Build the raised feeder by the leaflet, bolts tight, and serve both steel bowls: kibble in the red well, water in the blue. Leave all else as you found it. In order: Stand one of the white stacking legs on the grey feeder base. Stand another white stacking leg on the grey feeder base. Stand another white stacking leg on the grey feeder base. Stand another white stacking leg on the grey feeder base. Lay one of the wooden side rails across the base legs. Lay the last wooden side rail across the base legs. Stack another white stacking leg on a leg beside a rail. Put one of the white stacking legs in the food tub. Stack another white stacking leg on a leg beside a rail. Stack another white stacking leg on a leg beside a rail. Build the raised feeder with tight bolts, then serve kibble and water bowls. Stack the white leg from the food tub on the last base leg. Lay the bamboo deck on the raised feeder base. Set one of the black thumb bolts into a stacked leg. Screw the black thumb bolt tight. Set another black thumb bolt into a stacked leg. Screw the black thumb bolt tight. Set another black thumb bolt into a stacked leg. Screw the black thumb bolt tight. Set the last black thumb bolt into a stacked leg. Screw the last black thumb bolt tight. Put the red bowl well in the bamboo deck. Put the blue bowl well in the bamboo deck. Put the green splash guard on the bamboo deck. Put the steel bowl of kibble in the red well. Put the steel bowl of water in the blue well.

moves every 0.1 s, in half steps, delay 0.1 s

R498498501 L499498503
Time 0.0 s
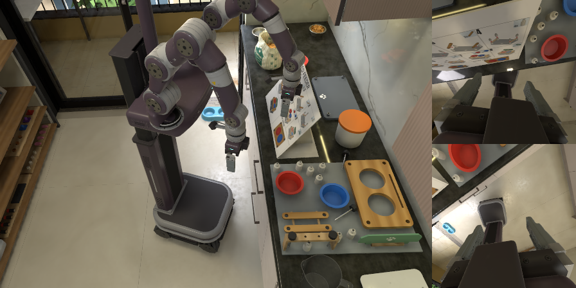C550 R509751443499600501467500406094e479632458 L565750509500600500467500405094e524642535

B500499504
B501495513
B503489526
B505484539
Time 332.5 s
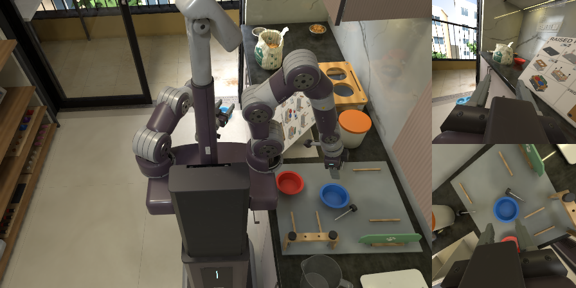C550 R601761431532595498463511408047e551643434 L503783553547500588588500453056e474714496

R475532393489542495500
R472534394486544496500
R472534400485544499500
R473532403482542500500
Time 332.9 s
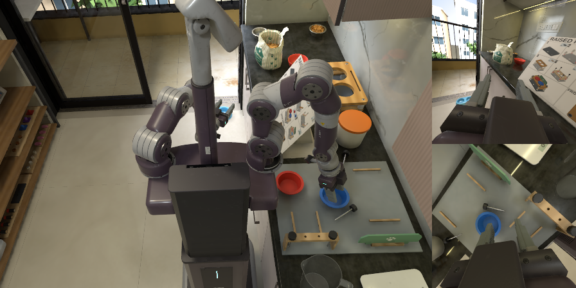C550 R597767410532593483437508423047e559646427 L503783553547500588588500453056e474714496

R472532405482540500500
R473530412487536500500
R479522433491528500500
R485514453494520499500
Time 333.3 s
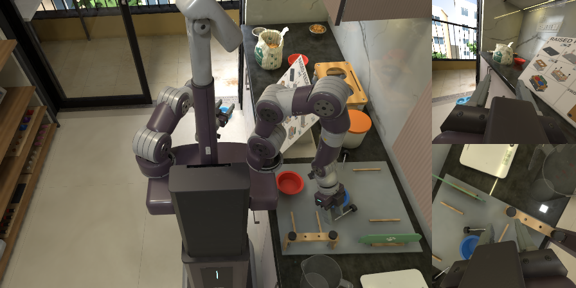C550 R592774391525591467419501442047e567652417 L504783553547500588588500453056e474714496

R491506476496510498500
hold
hold
hold
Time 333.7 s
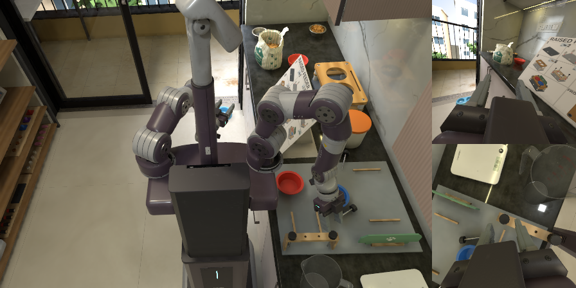C550 R591775387523590464415501447047e569654413 L503783553547500588588500453056e474714496

hold
Re519500493
Re515498492
hold
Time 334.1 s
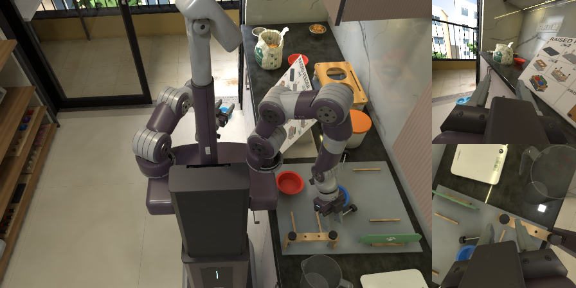C550 R591775387523590463415500447047e569654413 L503783553547500588588500453056e474714496

R500506496
R502520492
R506532487
R508542482
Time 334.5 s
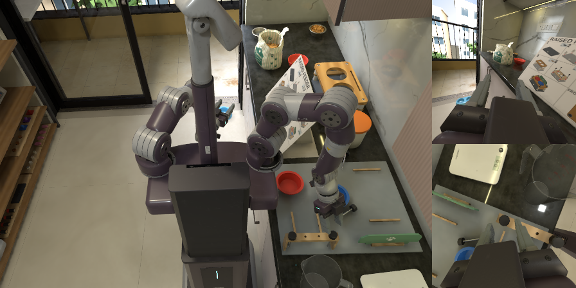C550 R592778386523590463415500447047e572656411 L503783553547500588588500453056e474715496

R507542481
R505534485
R504522491498500499500
hold
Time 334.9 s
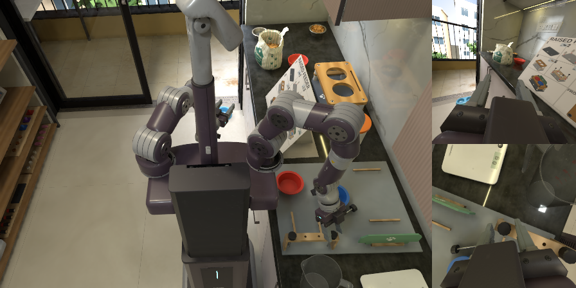C550 R594787383523590463415500447047e577664406 L504783553547500588588500453056e474714496

hold
hold
R498498499500500500460
R498498499500500500460
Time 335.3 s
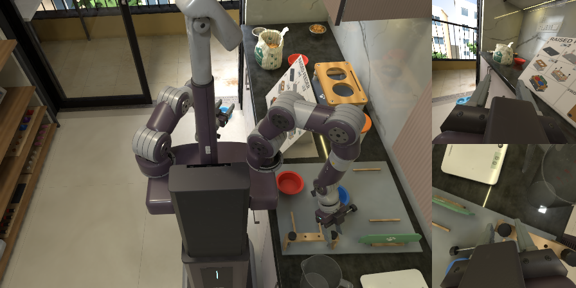C550 R594787383523590463415500447047e578666405 L503783553547500588588500453056e474714496

R498498499500500500465
hold
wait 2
R498478499
R498452499
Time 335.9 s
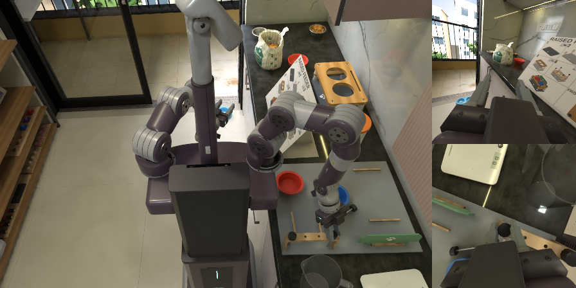C550 R594787383523590463415500447028e578666405 L503783553547500588588500453056e474714496

R496430498
R496416500
R500410504
R507414514502498501500
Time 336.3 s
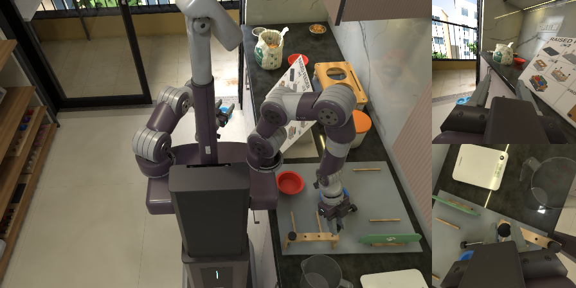C550 R594772383523590463415500447028e570654410 L503783553547500588588500453056e474715496

R522440537507484494500
R540464565514468489500
R548480586512456493500
R552484597506452496500
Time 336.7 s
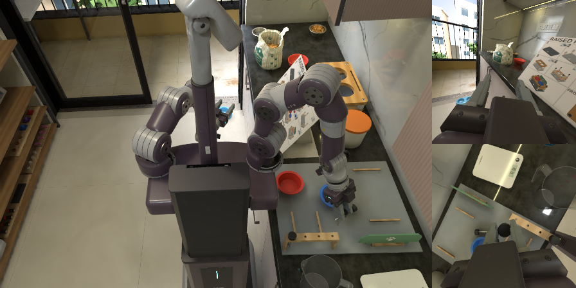C550 R600761392532591472424506435028e560644419 L504783553547500588588500453056e474715496

R555486603503450499500
R559486605503450499500
R558486607504450497500
R558484607504452497500
